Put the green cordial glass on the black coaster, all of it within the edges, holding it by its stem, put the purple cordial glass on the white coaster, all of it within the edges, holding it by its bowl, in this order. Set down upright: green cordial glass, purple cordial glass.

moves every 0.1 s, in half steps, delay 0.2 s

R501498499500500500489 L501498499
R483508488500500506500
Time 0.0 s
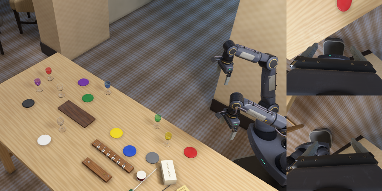C544 R639822625500600500476500597110e710795637 L631836529500600500476500597110e702806513

R454524475497500514478
R427538462495500521500
R412546454494500525485 L503500500
R408548450492500527500
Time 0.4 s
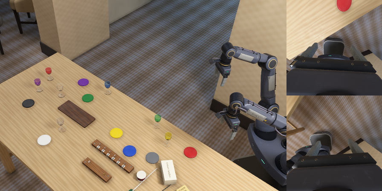C544 R632825621493600498476500597088e708796636 L631836529500600500476500597110e701806513

R405548450492500527489
R405546450494500528500
R406546452494500528489
R405546450492500530500
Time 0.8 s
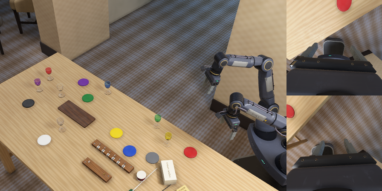C544 R612836611476597494476500597065e702797634 L631836530500600500476500597110e702806513

R405546450492500530496
R406544452494500528500
R403546449492500530500
R405546450492500530500
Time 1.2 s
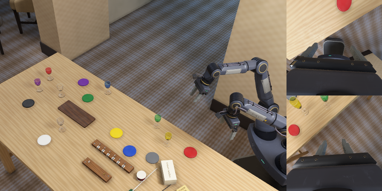C544 R592846601457590489476500597050e693799630 L631836530500600500476500597110e702806513

R408546453494500528500
R406548454492500530500
R409550457492500530500
R417552463494500525500
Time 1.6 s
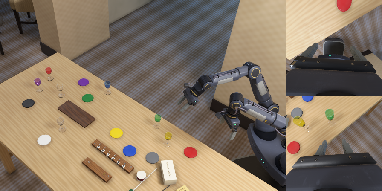C544 R571857590440579485476500597050e682804625 L631836530500600500476500597110e702806513

R433548470497500520500
R458534482498500513500
R482514493
hold
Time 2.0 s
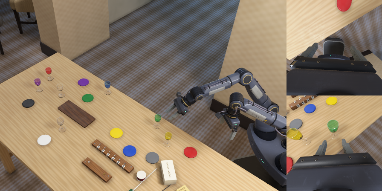C544 R555868583429568482476500597050e671812619 L631836530500600500476500597110e702806513

hold
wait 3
R504496499
hold
hold
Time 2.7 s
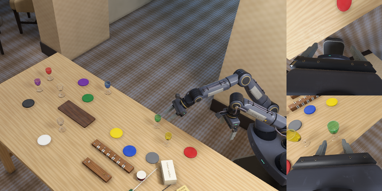C544 R553869583428567482476500597050e669813618 L631836529500600500476500597110e702806513

hold
R487512496
R473526492500500500486
R463536491
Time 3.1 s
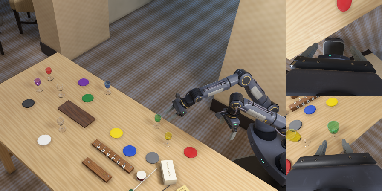C544 R553869583428567482476500597050e669813618 L631836530500600500476500597110e702806513

R458538491499500501472
R461536491
R466530491500500500483
R476522492
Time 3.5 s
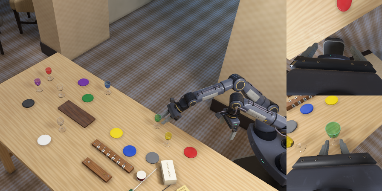C544 R545877581428567482476500597027e662821615 L631836529500600500476500597110e702806513

R482518495
R492508497
R499500499
hold
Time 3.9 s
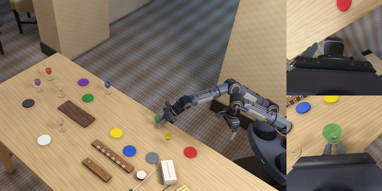C544 R539882580428567482476500597018e656829613 L631836530500600500476500597110e702806513

hold
R501498499499500501497
R501498499499500501497
R503498500
hold
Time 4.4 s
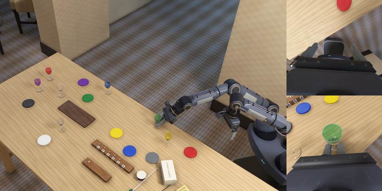C544 R539882579428567482476501597018e656829612 L631836529500600500476500597110e702806513

hold
R503498500500500500497
hold
R503498500501500501497
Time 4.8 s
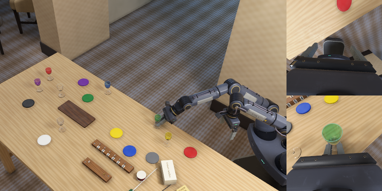C544 R539882579428567482476501597012e656829613 L631836530500600500476500597110e702806513

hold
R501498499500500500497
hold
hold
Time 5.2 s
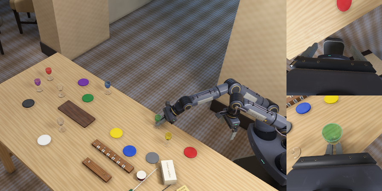C544 R539882580427566482476500597007e656829612 L631836530500600500476500597110e702806513

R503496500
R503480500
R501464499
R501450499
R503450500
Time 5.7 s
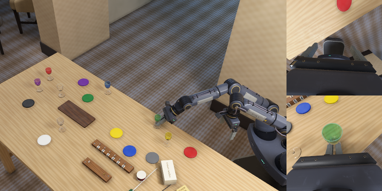C544 R539881580428567482476500597007e656829613 L631836530500600500476500597110e702806513

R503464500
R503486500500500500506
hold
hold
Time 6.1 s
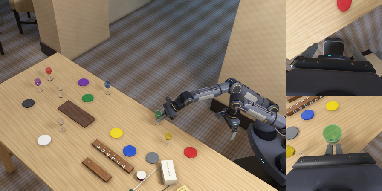C544 R539872579428567482476500597008e657827612 L631836530500600500476500597110e702806513

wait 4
R501494499 L503496497
R501488499e497496500 L503490497e497494500
R504480499e496486501 L503482500e497484500
R503472500e497476500 L503472500e497474500
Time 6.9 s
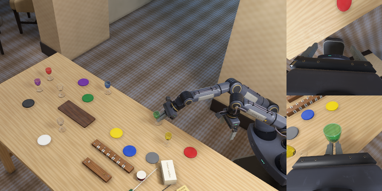C544 R539872580428567482476500597007e657827612 L631836529500600500476500597110e702806513

R503462500e497468500 L503464500e497466500
R503454500e497462497 L503456500e496462501
R503448500e497460497 L503448500e493462504
R501448499e497462497 L503448500e491464505
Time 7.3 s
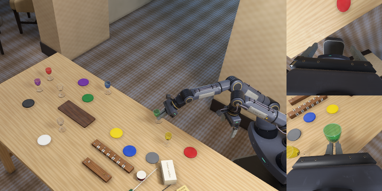C544 R539866579428567482476501597007e657822612 L631830529500600500476500597110e702800513

R501450499e497462497 L501452499e493462504
R503454500e499460499 L501456499e496460501
R503454500e497460500 L503456500e497458500
R503456500e497460500 L504456499e497458500
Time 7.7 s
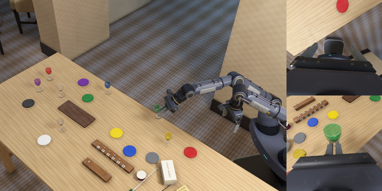C544 R539856579428567482476500597007e657813612 L631819529500600500476500597110e701792514

R503454500e497462497 L504456499e497460500
R503458500e497462497 L503458500e497462500
R503454500e499462499 L501456499e496462501
R504458499e497462500 L501460499e496462501
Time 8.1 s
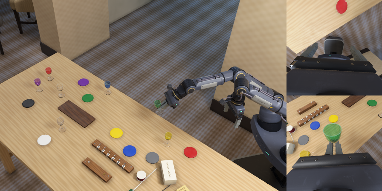C544 R539846579428567482476500597007e657803612 L631810529500600500476500597110e701782514

R504456499e497464497 L503458500e496462501
R503456500e497464497 L503458500e497460500
R503454500e496464499 L504456499e497462500
R501456499e496464499 L504458499e497460500
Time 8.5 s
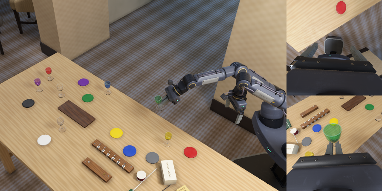C544 R539837579428567482476500597007e657794612 L631801529500600500476500597110e701774514

R503456500e497464497 L503458500e496462501
R503460500e497464497 L503460500e497462500
R503458500e497464500 L501460499e497462500
R504456499e496464499 L503458497e496462501
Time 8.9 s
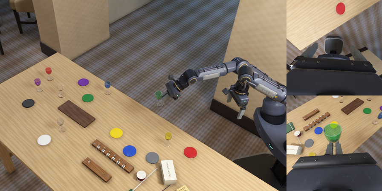C544 R539828579428567482476500597007e657785612 L631792529500600500476500597110e701765514

R504458499e497464497 L503458500e496462501
R504458499e497464497 L503460500e497462500
R503458500e497464497 L503458500e497460500
R503456500e496464499 L504456499e497460500
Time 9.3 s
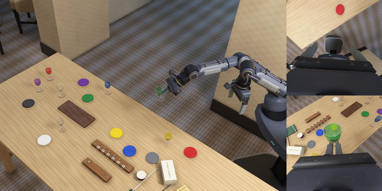C544 R539820579428567482476500597007e657776612 L631783529500600500476500597110e701756514

R501456499e496464499 L504458499e497460500
R503462500e496464499 L504464499e499460499
R503470500e496466499 L501472499e501458496
R504480499e496478499 L503482500e500472497
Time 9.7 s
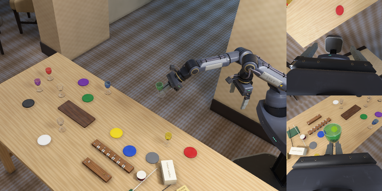C544 R539811579428567482476500597007e657768612 L631775529500600500476500597110e701747514

L504490499
R503496500
R503494500
hold
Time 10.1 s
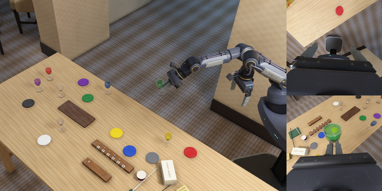C544 R539807579428567482476500597007e657762613 L631771530500600500476500597110e702740513

L503498500
hold
B501498501
B503495503
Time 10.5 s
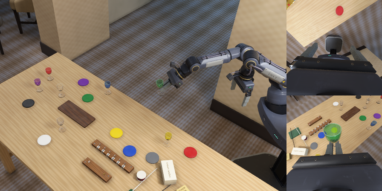C544 R539807579428567482476500597007e657762613 L631771529500600500476500597110e702741513

B506490506
B509486508
B512482511
B515478513
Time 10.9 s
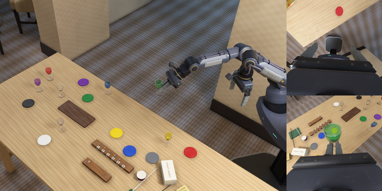C544 R537807579428567481475500597007e655762613 L629771530500600500475500597110e701741514

B518473516
B520468518
B523465521
B525462523
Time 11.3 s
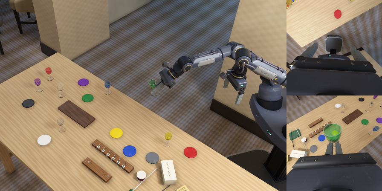C544 R527807578429567478471500596007e645762617 L621771533500600500471500596110e694741520

B528458525
B530454527
B532453528
B534449530
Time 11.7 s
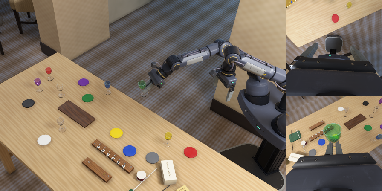C544 R512807576431567473464500593007e627762623 L609771538500600500464500593110e683741529

B536447532
B537446532
B539443534
B540441535
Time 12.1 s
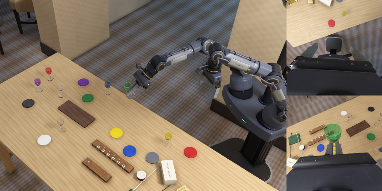C544 R492807571433567467456500590007e603762628 L592771542500600500456500590110e667741540

B540440536
B542437537
B542439536
B543437538
